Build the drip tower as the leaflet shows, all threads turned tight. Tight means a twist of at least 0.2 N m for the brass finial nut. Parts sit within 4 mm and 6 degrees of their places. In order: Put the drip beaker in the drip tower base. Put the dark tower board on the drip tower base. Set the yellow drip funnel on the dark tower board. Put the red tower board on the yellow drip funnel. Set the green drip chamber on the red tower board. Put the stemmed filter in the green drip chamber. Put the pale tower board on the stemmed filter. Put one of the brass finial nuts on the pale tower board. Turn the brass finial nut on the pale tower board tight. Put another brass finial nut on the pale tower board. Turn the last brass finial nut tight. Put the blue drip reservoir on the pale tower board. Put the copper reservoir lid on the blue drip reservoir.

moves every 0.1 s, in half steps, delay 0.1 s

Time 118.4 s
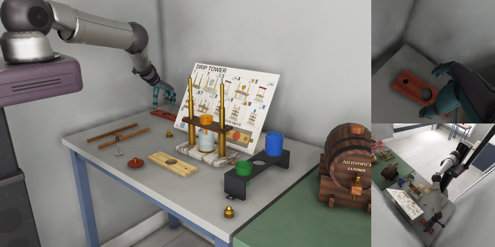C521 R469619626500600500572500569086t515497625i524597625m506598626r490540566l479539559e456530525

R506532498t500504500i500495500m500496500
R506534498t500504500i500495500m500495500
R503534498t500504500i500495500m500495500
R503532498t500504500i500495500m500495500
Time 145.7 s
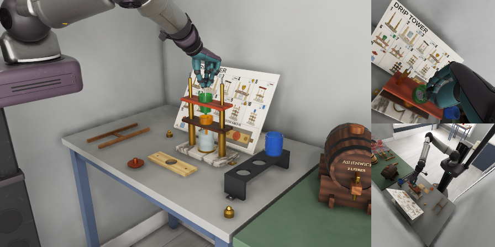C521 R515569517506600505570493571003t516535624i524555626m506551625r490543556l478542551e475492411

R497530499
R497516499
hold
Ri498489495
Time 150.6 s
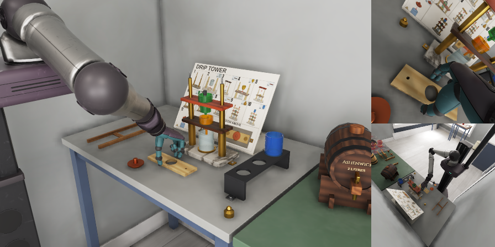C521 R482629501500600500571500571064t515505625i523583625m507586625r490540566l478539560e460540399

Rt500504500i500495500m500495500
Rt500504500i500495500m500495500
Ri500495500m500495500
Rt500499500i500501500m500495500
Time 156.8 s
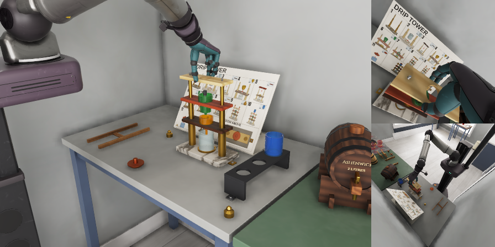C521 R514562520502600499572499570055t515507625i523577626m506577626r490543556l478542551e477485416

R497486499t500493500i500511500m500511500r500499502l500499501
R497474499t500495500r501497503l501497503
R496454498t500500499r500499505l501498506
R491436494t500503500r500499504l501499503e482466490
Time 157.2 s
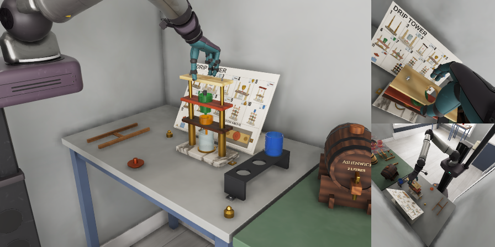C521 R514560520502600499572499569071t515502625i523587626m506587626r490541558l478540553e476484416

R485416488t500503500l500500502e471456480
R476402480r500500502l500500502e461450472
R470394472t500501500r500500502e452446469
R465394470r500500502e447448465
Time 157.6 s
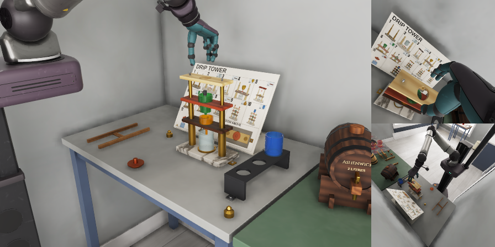C521 R511546518502600500572499569068t515505624i523588626m506588626r490541562l478540557e472476413

R466404469r500500502l501500502e451460467
R470418474r500500502
R477438479r500500502
R483456485l500500501
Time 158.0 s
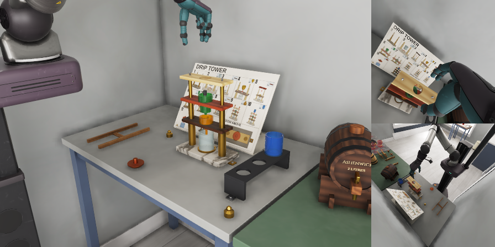C521 R506529513502600500572499569068t515505624i523588626m506588626r490541565l479539559e463469408

R489474490
hold
hold
hold
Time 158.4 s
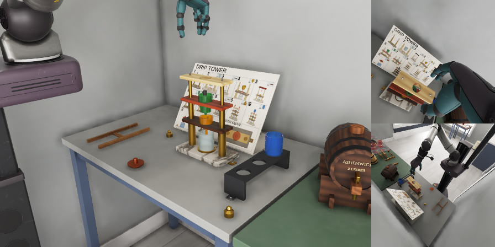C521 R505525511502600499572499570068t515505624i523588626m506588626r490541566l478539559e460467405

R498500501
R496502505
R495508515
R492520529
R490532544499502503500
R485544562499502506500
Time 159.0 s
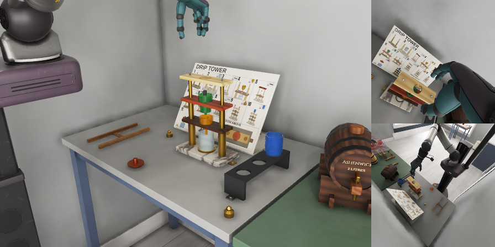C521 R504527513502600499572499569068t515505624i523588626m506588626r490541566l478539559e461467407

R479554575499504506500e555504572
R470564587e557506587
R461570596499502503500e557504599
R453574598m501500500e552500612
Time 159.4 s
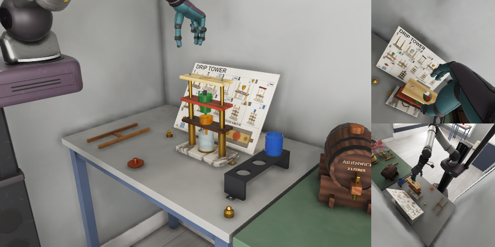C521 R501536525498600499573502568068t515505624i523588626m506588626r490541566l478539559e470467419

R444574599e546500618
R439574595e537500623
R436570590501498497500e527500622
R436564583e520500615
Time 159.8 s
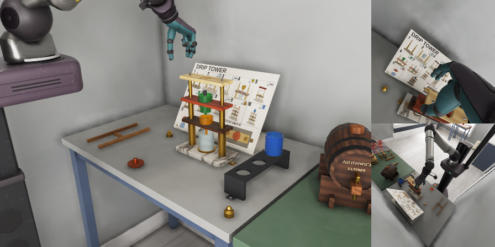C521 R493549542498600498573503568068t515505624i523588626m507588626r490541566l478539559e478467438

R439558572502496496500e511500607
R446548560503496498500e504500592
R453538546503496498500e500500575
R465526534e497500556
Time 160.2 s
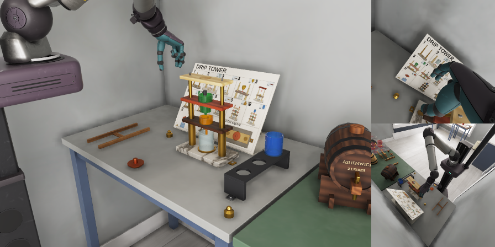C521 R483560556499600499572502569068t515505624i523588626m507588626r490541566l478539559e481467457

R475516520502498499500e499502536
R486508509e500502519
hold
hold
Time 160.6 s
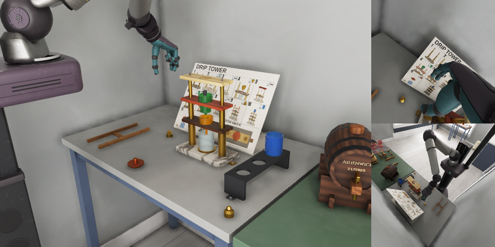C521 R478563561500600500571500570068t515505624i523588626m507588626r490541566l478539559e481467465

hold
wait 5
R500514496
R500532496
R498558497
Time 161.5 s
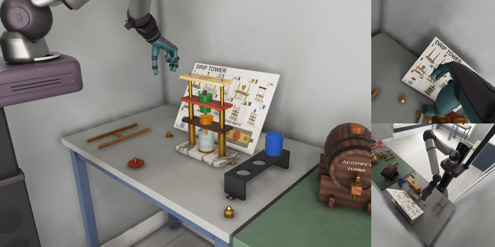C521 R478564561500600500571500570068t515505624i523588626m507588626r490541566l478539559e481467465

R499578498e524560523
R499598498e528578525
R499612498e529592527
R499620498e528600525
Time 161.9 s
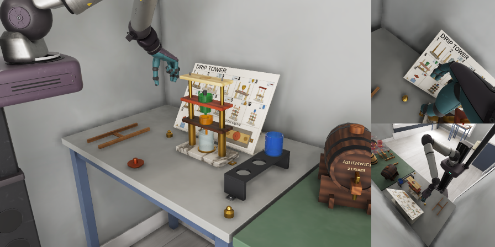C521 R478576560500600500571501570068t515505624i523588626m507588626r490541566l478539559e484476469

R499622498e523604526
R498622497e518604522
R496620498e510602524
R498610497e506590520
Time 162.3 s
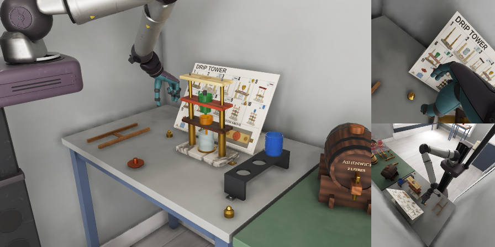C521 R478597561499600500571501571068t515505624i523588626m507588626r490541566l478539559e489493473

R499596498e502582518
R499572498
R499550498
R499526498
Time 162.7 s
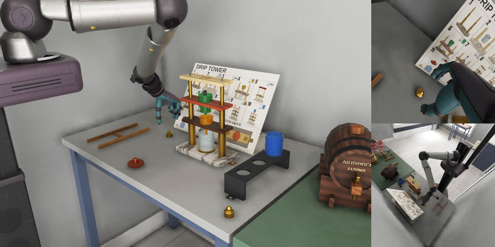C521 R478615560500600500571501570068t515505624i523588626m507588626r490541566l478539559e489508476

hold
hold
hold
R500508500t500505500i500496500m500495500
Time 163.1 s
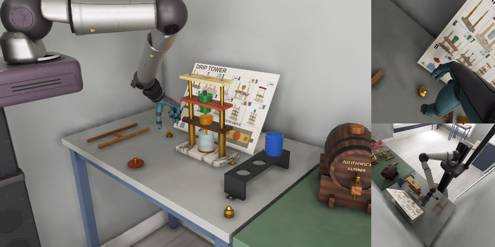C521 R478619560500600500571500570068t515505624i523588626m507588626r490541566l478539559e489511477

R501518502
R503526501t500505500i500496500m500495500
R504526502t500504500i500496500m500495500
R503526501t499504500i500496500m500495500
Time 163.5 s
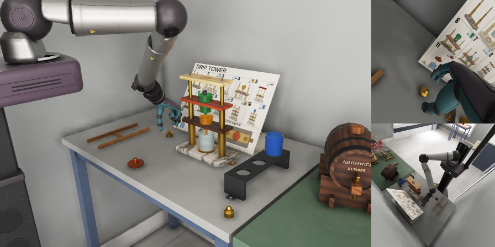C521 R478622561500600500571500570058t516510624i523584626m507583626r490541566l478539559e489512478

R501526502t499504500i500495500m500494500e497530502
R500526500t500504500i500495500m500494500
R500526500t500504500i500495500m500494500
R502526499t500504500i500495500m500494500
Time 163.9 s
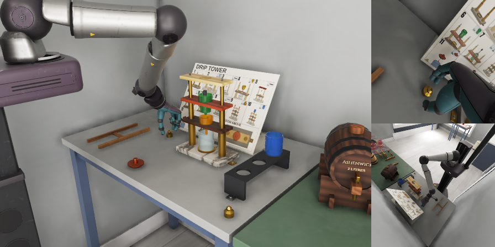C521 R478626561500600500571500570047t515515624i523578626m507576626r490541566l478539559e488517478

R499526498t500504500i500495500m500494500
Rt500504500i500494500m500494500
Rt500504500i500494500m500494500
R499502498t500504500i500494500m500494500
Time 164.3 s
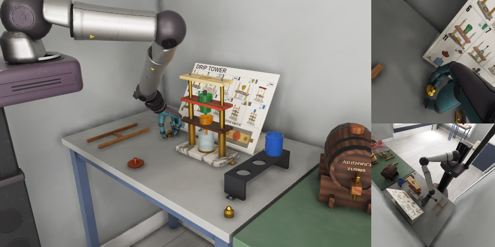C521 R479630561500600500571500570035t515520624i523572626m507568626r490541566l478539559e488520479

Rt500505500i500494500m500494500
Rt500505500i500494500m500494500
Rt500505500i500493500m500494500
Rt500501500i500493500m500499500
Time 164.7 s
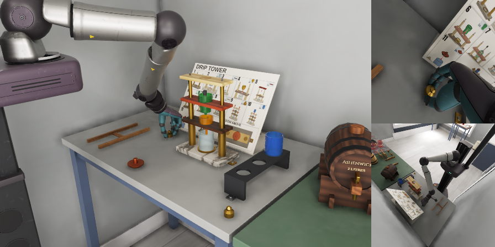C521 R479630562500600500571500570024t515524625i524566626m507561626r490541566l478539559e488520479

Ri500493499
R496502498500500500500i500493499
Rt500506499i500496499m499497499
Rt501515497i499494498m499493497r500500498l501500498
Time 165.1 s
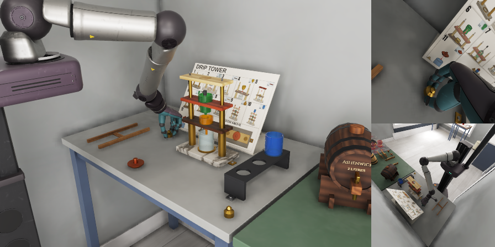C521 R479630562500600500571500570022t515524625i524560626m507561626r490541566l478539559e488520479

R498500497t502523494i498491497m499490496r500500497
R498490497t503525493i498489496m500490496l501500497
R500474496500498500500i498488496m500489496r500500497
R501448494500492500500m500488495r500500497l501500498
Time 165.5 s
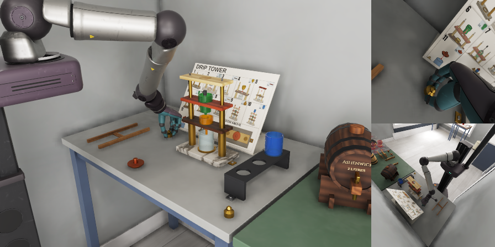C521 R479630561500600500571500570018t515527625i524560626m506560626r490541563l479539557e488520479

R506424491500484500500l500500498e511430476
R509406485500474500500r500500497l500500498
R512396478500464500500
R515394474500458500500r500501497l500501498e498374459
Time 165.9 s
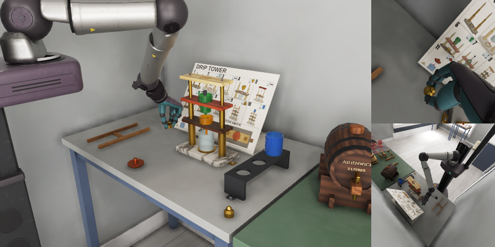C521 R480617560500600500563500578018t515526625i525559626m507559626r490540560l479540554e489510475

R515396474500456500500e488372463
R515400474500456500500
R515402474500454500500r500501498l500501498
R516404473500454500500
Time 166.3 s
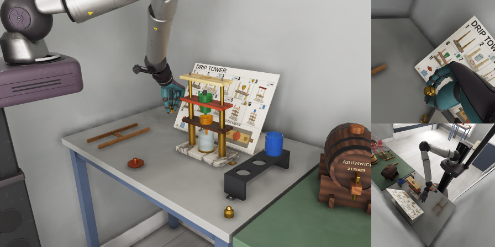C521 R483599556501600500541500591018t515526625i525559626m507559626r490541557l478541552e488488469

R516404473501454502500
R516404473499456503500
R516404473498456501500
R517404475500456500500
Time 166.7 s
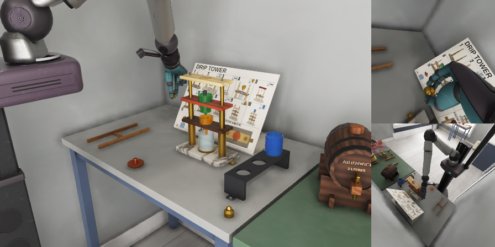C521 R485583551500600500515500599018t515526625i525559626m507559626r490542556l478541551e479464469

R516406473500454500500
R517410470500454500500e447438505
R517412468498454501500
R523418465498454501500
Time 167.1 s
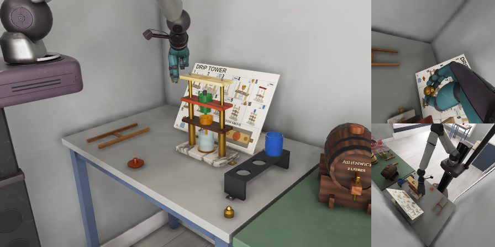C521 R489567547501600500487500599018t515526625i525559626m507559626r490542556l478541551e467449471

R527426460498454501500
R536438452498456501500
R541450448499456503500
R541462448501460502500
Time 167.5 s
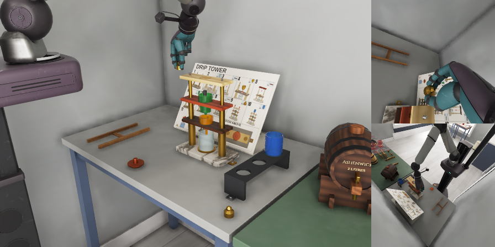C521 R494555540501600500461500592018t515526625i525559626m507559626r490542556l478541551e462444469

R538474452501464502500t504524492i497488495r499501500
R529484460500472500500
R521492470498480501500
R513496483
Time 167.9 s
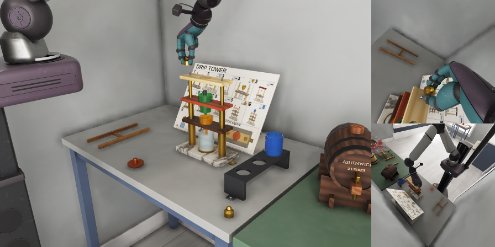C521 R500551532500600500443500582018t517527625i525560626m507559626r490543556l478541551e465446466

R505498492500494500500
hold
Rt501523492
hold
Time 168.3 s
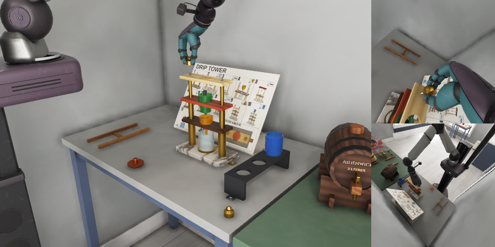C521 R502550531500600500440500580018t517527625i525560626m507559626r490543556l478541551e466447465

hold
hold
R497498499
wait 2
R497512499
R497524499
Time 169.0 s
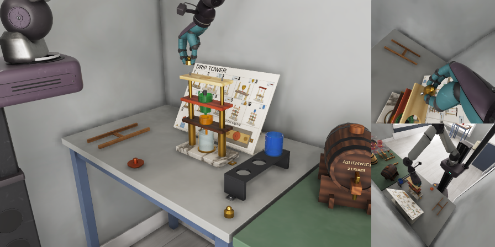C521 R502550531500600500440500580018t517527624i525560626m507559626r490543556l478541551e466447465

R497532499
R497530499
R497524499
R497518499
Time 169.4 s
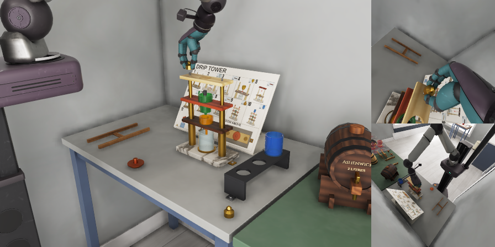C521 R501555531500600500440500580018t517527624i525560626m507559626r490543556l478541551e468449466

R499514498
R499512498
hold
R497504499
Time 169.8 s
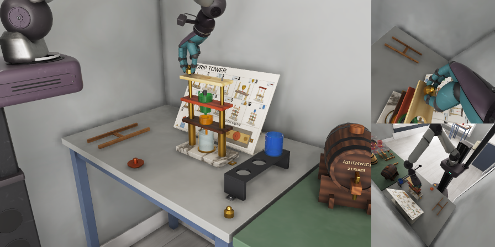C521 R501558531500600500440500580018t516526624i525559626m507559626r490543556l478541551e470451466

hold
R497500499
hold
R497500499500502500500t501518495i497491497m499492496
R498500497500514500500t500506499i499497499m500497499
R498500494500528500500t500501500i500499500m500499500
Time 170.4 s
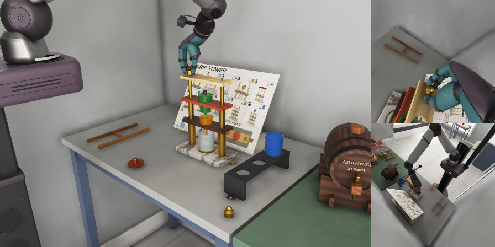C521 R501559531500600500441500580018t516526624i524559625m507559625r490543556l478541551e470451466

R498500494500544500500i501500500m500499500
R498500494500560500500t501502500i500499500m500499500
R500500496500586500500
R500500496500610500500
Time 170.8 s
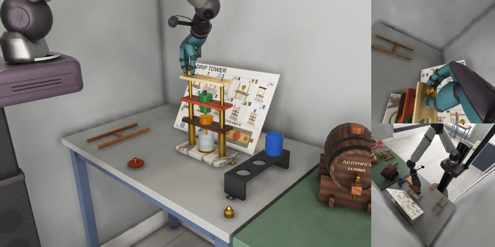C521 R501559531500600500465500593021t515524625i525560626m507561626r490543556l478541551e467448464

R500500496500626500500t502503499m500497499
R498500497499632498500
R498500497499634498500t502504499
R497500495499634498500t500507499i499496499m499495498r500498510l501498508e457472537
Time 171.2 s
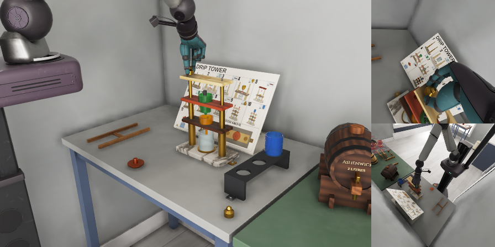C521 R502559531500600500536500593021t516524624i525560626m507561626r490543556l478541551e459440462

R498500494500634500500t499513498i498494498m499492497r500498508l501498507e464480556
R498500494500634500500t500519496i498491497m498488495r500499503l501499503
R498500494498634501500t501519495i498491497m499487494r500500497l501500498
R496500493497634499500t501515496i498493498m499489496e500516575
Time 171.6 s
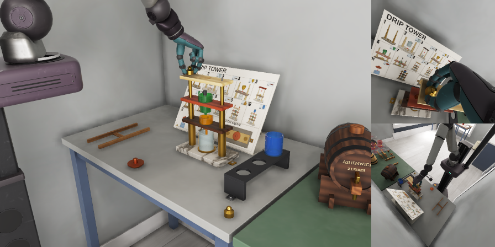C521 R502559531500600501592500540018t515527625i524558625m506562626r490541562l479539557e452436469

R496500493497632499500t500511497i498495498m500491496r500501497l500501498
R494500494498632501500t500508498i499496499m499492497r500501497l500500498
R492500495498632501500t499506499i499497499m500493497l500501498
R493500497498632501500t499505499r500501498
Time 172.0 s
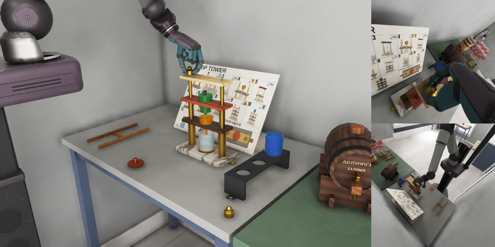C521 R502559531501600501593500463019t516527624i524559626m506562627r490541559l479540553e453440482

R492500498498632501500m500494498r500501500l500501500
R493500500501628502500t498504499r500500501l500500501
R493500500501610502500i499497499r500500502
R494500502501586502500r500499502l501500502
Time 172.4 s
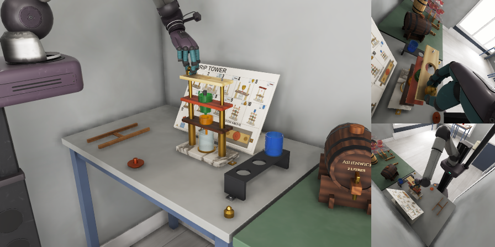C521 R502559530501600500541500409020t516527625i524560626m507563627r490542559l478541553e459449492

R492500503501552502500
Ri499495499m499493497
Rt497505499
R495500503500500500500m499492497r500501499l500500499
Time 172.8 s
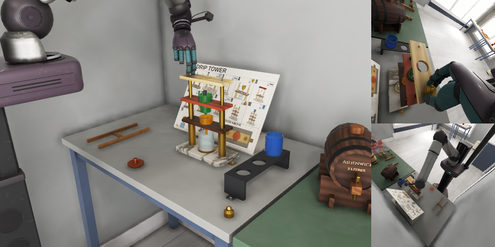C521 R502559530500600500511500401020t516527625i524561626m507563627r490541560l479541555e462454495

hold
Ri499495498m500493497
Rt498504499i499496499m500495498
R495502503501496502500t499501500i500499500m500498500
R495502503501492502500t500499500i500501500m500501500
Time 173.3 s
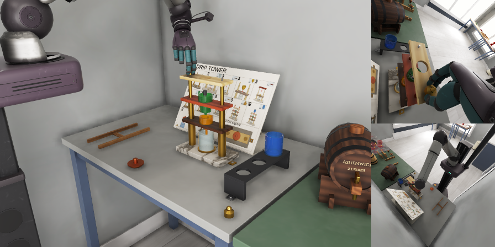C521 R502559530500600499511499401020t516527625i524561626m507563627r490542560l479541554e462455495

R495502503501490502500t500496500i500503500m500503500
R497502502502486499500t500494499i499504499m500505499
R500500500502468499500t500496500i500509499m499508499r500500502l500499502
R502500499502444499500t499500500i499508498m500505499r500500503l500499504
